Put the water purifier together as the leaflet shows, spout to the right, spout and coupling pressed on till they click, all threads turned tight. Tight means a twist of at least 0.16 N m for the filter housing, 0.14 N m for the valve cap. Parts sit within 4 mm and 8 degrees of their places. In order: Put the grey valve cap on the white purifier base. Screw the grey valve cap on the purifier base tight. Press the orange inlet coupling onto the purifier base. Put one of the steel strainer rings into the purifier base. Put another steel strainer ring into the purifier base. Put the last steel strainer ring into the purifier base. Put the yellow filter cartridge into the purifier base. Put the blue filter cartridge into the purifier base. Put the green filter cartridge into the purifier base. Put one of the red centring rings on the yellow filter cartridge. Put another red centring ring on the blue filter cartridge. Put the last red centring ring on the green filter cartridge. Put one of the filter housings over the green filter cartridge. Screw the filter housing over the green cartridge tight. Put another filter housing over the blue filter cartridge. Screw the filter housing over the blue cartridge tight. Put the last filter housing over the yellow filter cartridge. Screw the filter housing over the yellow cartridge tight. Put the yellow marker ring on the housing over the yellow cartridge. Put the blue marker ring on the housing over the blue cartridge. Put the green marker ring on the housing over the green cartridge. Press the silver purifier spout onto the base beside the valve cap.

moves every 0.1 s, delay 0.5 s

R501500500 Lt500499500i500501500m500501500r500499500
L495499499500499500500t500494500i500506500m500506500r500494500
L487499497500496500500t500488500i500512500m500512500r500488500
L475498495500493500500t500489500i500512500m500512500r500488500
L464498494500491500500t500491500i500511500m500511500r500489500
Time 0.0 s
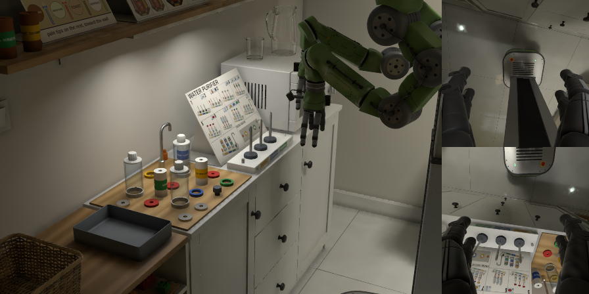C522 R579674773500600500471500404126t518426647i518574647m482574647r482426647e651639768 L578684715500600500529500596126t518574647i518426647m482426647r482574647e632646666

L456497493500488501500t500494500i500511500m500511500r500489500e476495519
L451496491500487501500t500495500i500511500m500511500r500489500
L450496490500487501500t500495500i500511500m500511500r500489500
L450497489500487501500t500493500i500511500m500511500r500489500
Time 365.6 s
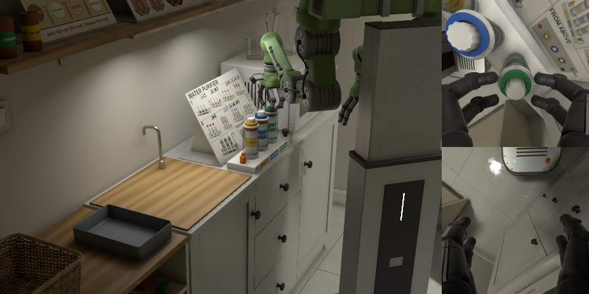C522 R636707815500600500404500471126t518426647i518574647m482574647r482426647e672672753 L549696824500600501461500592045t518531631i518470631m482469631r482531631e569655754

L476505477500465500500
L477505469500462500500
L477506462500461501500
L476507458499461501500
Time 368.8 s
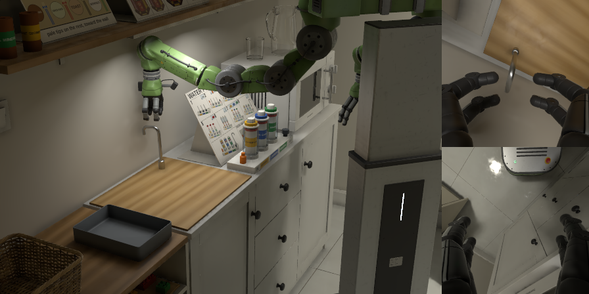C522 R636707815500600500404500471126t518426647i518574647m482574647r482426647e672672753 L443690769500600500496500400044t518530631i518470631m482470631r482530631e513648745

L501530500
L501531499
L502530499
L502529499
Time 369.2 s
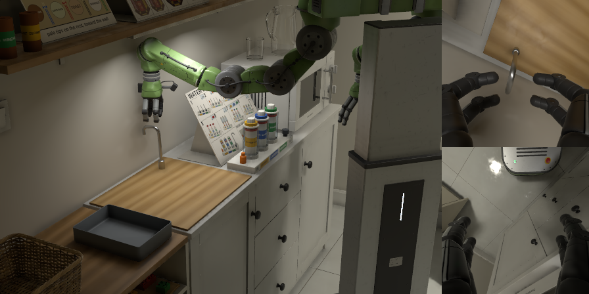C522 R636707815500600500404500471126t518426647i518574647m482574647r482426647e672672753 L443695770500600500496500400044t518530631i518470631m482470631r482530631e514651745

L501526500t500494500i500505500m500505500r500495500
L501522500
L501514499i500505500m500505500r500495500
L502505499t500498500i500505500m500505500r500495500
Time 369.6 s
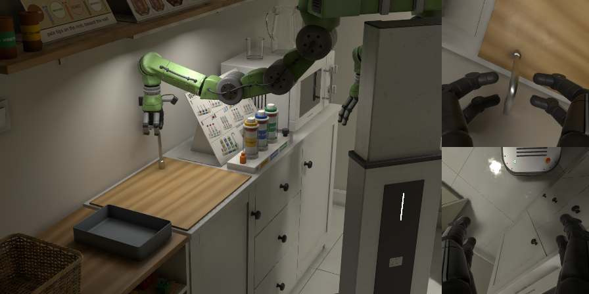C522 R636707815500600500404500471126t518426647i518574647m482574647r482426647e672672753 L442709770501600500496500400044t518530631i518470631m482470631r482530631e515656745

L502500499t500498500i500505500m500505500r500495500
Lt500498500i500505500m500505500r500495500
Lt500497500i500505500m500505500r500495500
Lt500497500i500505500m500505500r500495500
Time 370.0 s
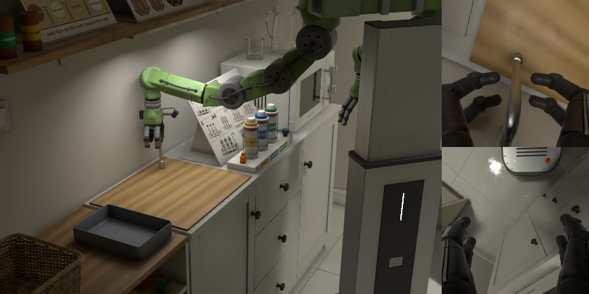C522 R636707815500600500404500471126t518426647i518574647m482574647r482426647e672672753 L442718770501600500496500400035t518525631i518474631m482474631r482526631e515658745

Lt500496500i500505500m500505500r500495500
Lt500496500i500505500m500505500r500495500
Lt500496500i500505500m500505500r500495500
Lt500496500i500505500m500505500r500495500
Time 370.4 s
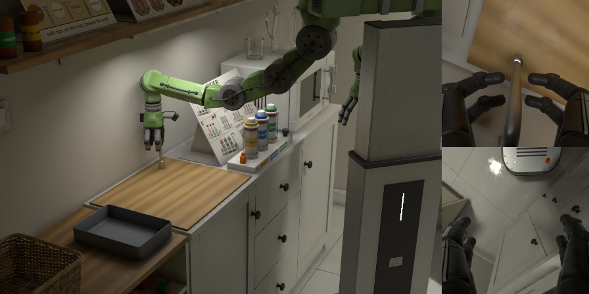C522 R636707815500600500404500471126t518426647i518574647m482574647r482426647e672672753 L443719770500600500496500400026t518522631i518480631m482480631r482520631e516659745

Lt500496500i500505500m500505500r500495500
Lt500495500i500505500m500505500r500495500
Lt500500499i500501500m500505500r500495500
Lt500501499i500500499m500505500r500495500
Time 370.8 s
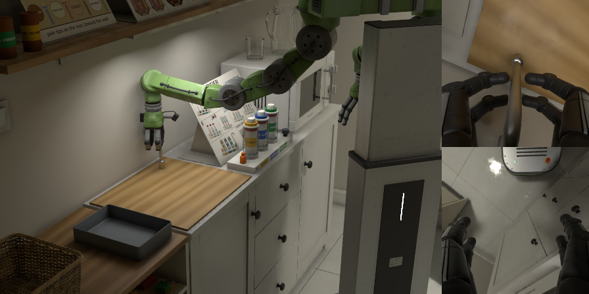C522 R636707815500600500404500471126t518426647i518574647m482574647r482426647e672672753 L443719770500600500496500400015t518517631i518486631m482486631r482514631e516659745

Lt500496497i500506496m500504497r500496497
Lt500488493i500516490m500513490r500487490
Lt500483490i500523484m500520483r500480483
Lt500483489i500524482m500521483r500479483
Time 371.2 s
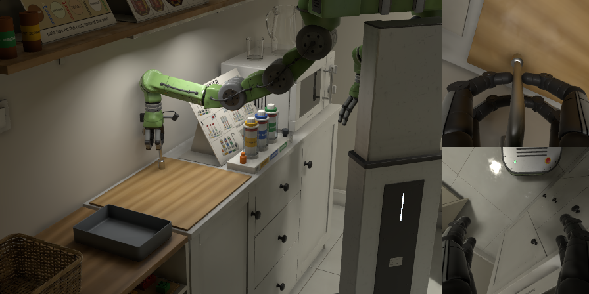C522 R636707815500600500404500471126t518426647i518574647m482574647r482426647e672672753 L443719770500600500496500400009t518514632i518489631m482492631r482508631e516659745

L501494499t500483489i500525482m500522483r500478483
L501487499i500526481
L501483499t501483489
L501483499
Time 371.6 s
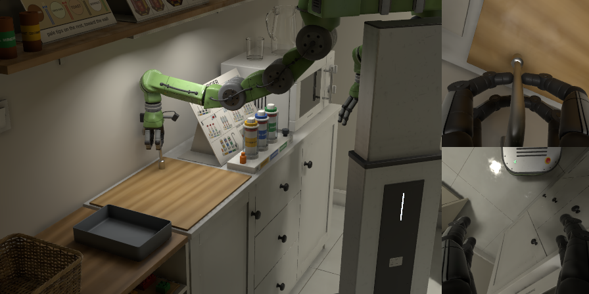C522 R636707815500600500404500471126t518426647i518574647m482574647r482426647e672672753 L443719770500600500496500400007t518513630i518490630m482494629r482506629e516659745

L502487499
L501492500
hold
hold
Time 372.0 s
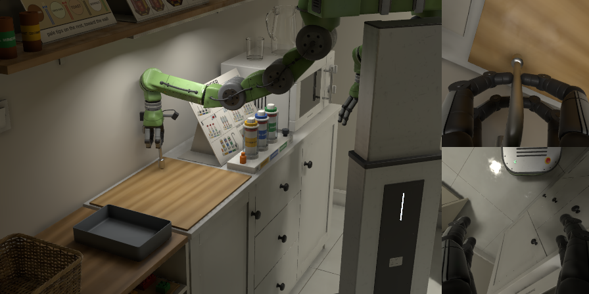C522 R636707815500600500404500471126t518426647i518574647m482574647r482426647e672672753 L442715770500600500496500400006t518513630i518490631m482495628r482505628e516658745

hold
hold
hold
L503498499
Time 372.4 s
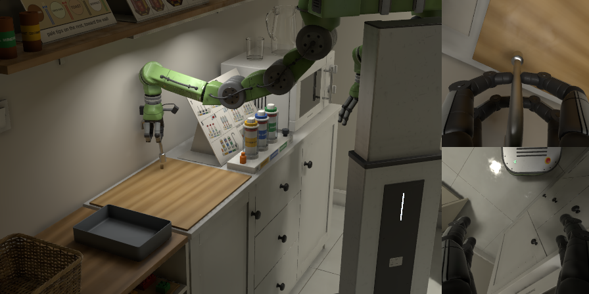C522 R636707815500600500404500471126t518426647i518574647m482574647r482426647e672672753 L442712770500600500496500400006t519512630i518490631m482495629r482505628e515657745

hold
L502498499
hold
hold
L506491495500502500500
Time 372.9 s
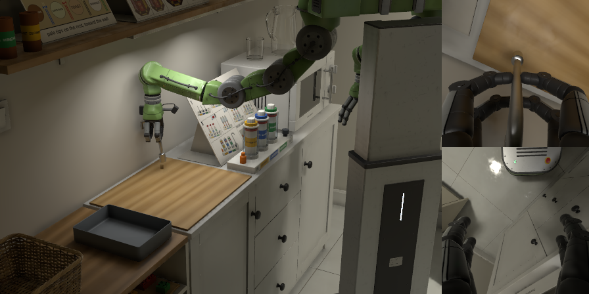C522 R636707815500600500404500471126t518426647i518574647m482574647r482426647e672672753 L443712770500600500496500400006t519512630i518490631m482495629r482505628e515657745

L513481491500504500500
L522471486500507500500
L529464483500510500500
L535463483499514499500
L538466487499517499500
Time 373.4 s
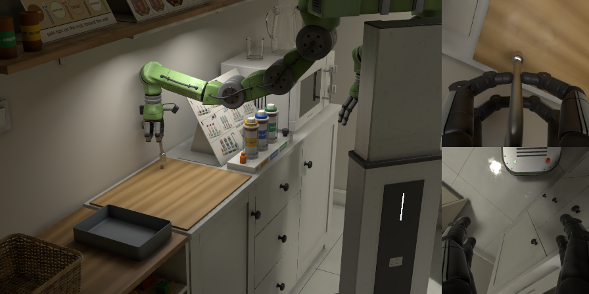C522 R636707815500600500404500471126t518426647i518574647m482574647r482426647e672672753 L443711769500600500495500400006t519512630i518490631m482495629r482505628e516658744

L538474493499518499500
L537483499499519498500
L537490506499520498500
L538495512499519499500t499483489i501526480
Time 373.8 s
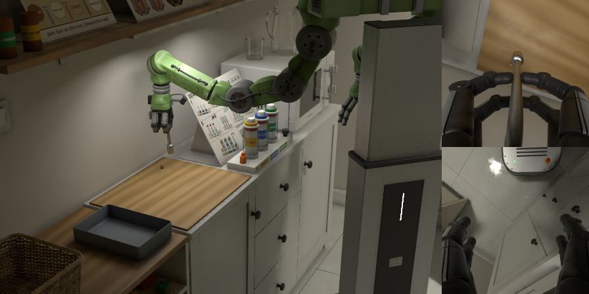C522 R636707815500600500404500471126t518426647i518574647m482574647r482426647e672672753 L455697763499600500480500402006t519512630i518490631m482495629r482505628e525660740

L542498520500517499500
L545500528500515499500
L544500535500510499500
Re500501500 L541499540i501526480e520491507
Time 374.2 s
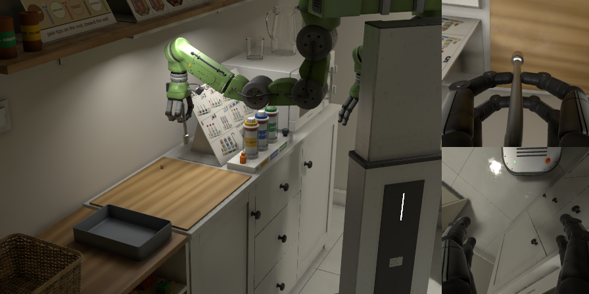C522 R636707815500600500404500471126t518426647i518574647m482574647r482426647e672672753 L470689763499600500454500411006t519512630i518490631m482495629r482505628e538655738

L539498542500499499500i501526480
L537498543500497499500i501526480
L536498543501498498500i501526480
L536496543502501498500i501526480
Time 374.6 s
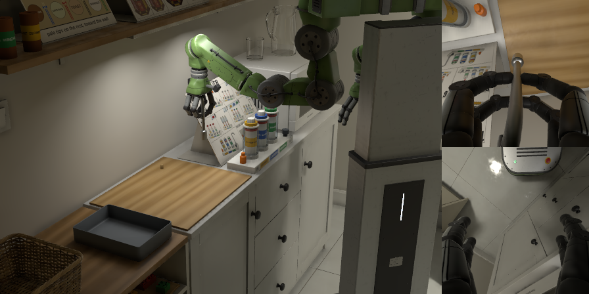C522 R636707815500600500404500471126t518426647i518574647m482574647r482426647e672672754 L488689775499600500437500423006t518512631i518490631m482495629r482505628e551655739

L537496541503505498500i501526479
L538496540504509498500
L537497538504513498500
L535499536504517499500
